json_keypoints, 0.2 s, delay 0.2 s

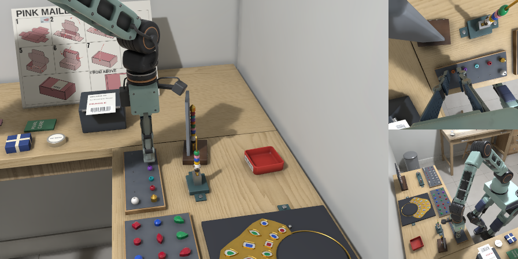R 508 168 45, -1 0 -100, -11 -99 1, 22. Base. Camera 404 -637 594, 22 82 -52, 96 -27 -2
{"arm": {"points": [509.2, 168.1, 165.0, 510.7, 188.5, 44.8, 506.1, 146.6, 45.1]}, "base": [0.0, 0.0, 0.000]}

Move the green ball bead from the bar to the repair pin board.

{"arm": {"points": [531.7, 141.3, 234.3, 533.2, 161.7, 114.2, 528.6, 119.8, 114.5]}, "base": [-0.2, 0.2, 0.000]}
